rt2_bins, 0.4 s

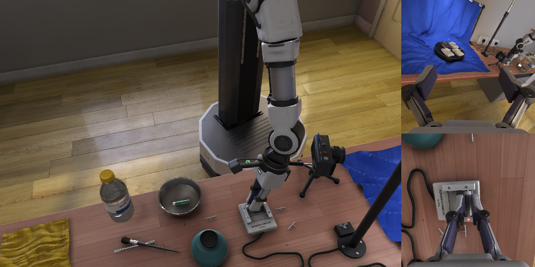R 578 -472 737, 2 -34 -94, -94 31 -13, 11. L 472 340 967, 71 -70 -7, -65 -69 33, 96. Camera 908 -795 1473, -61 33 -72, 52 86 -4

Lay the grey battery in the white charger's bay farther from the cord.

0 128 128 133 129 128 128 187 129 127 127 128 128 128 0
